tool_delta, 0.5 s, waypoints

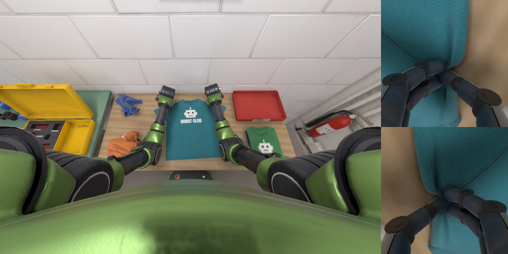R 142 808 549, 0 100 0, -24 0 -97, 0, tips 0 -5 145, 12 8 146, -12 8 146. L -151 807 533, 0 100 0, -30 0 95, 0, tips 0 3 145, 12 -9 147, -12 -9 147. Base. Head 0 66. Camera 839, 0 92 40, 100 0 0

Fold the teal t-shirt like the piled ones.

R509524436503499501500t500529479i500476487m500476487 L507482437498500501500t500469478i500525487m500525487 B500500500
